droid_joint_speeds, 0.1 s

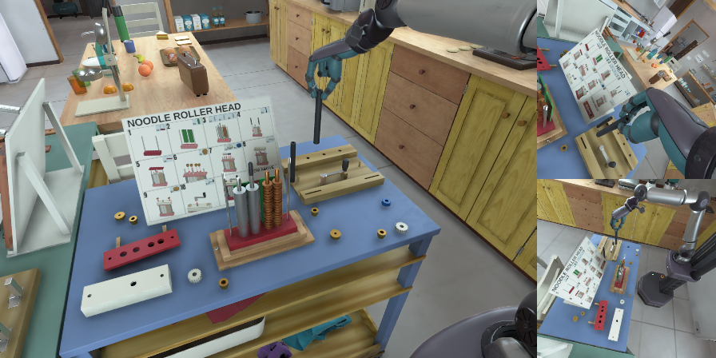R joints 27 24 40 72 5 50 -30, 638 83 341, 9 5 -99, 83 54 10, 8, tips 16 36 124, 24 59 125, 6 59 125, -10 40 61, -20 38 55. Torso joints 606. Base. Camera -2 435 645, 75 -25 -61, -34 -94 -3

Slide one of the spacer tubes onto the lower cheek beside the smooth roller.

[-0.32, -0.09, 0.15, -0.09, -0.28, 0.09, 0.43, 1.00, 0.000, 0.000, 0.000, 0.000, 0.000, 0.000, 0.000, 0.000, 0.000, 0.000, 0.000, 0.000, 0.000, 0.000, 0.000, -0.001, 0.000, 0.000, 0.00]
